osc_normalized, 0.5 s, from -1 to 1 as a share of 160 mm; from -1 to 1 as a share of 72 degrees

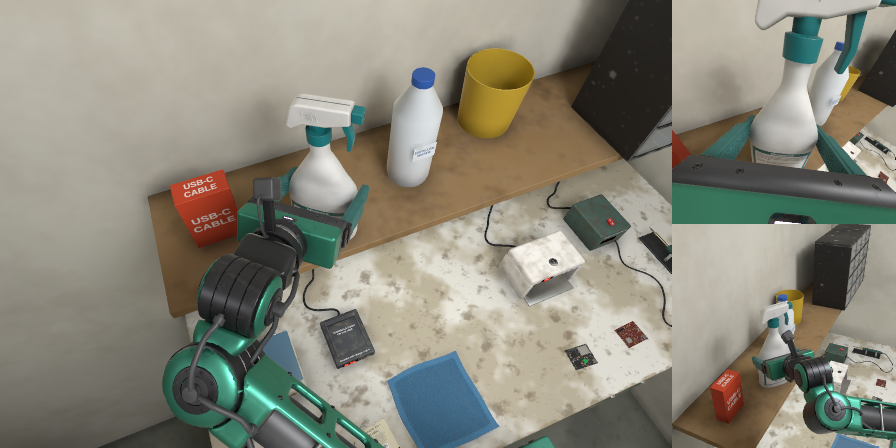R 782 166 1389, 69 -59 -43, -65 -76 0, 103. Camera 380 297 1917, 52 -18 -83, -37 -93 -2

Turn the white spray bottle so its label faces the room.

[0.000, -0.002, -0.081, -0.006, -0.001, 0.000, -0.74]
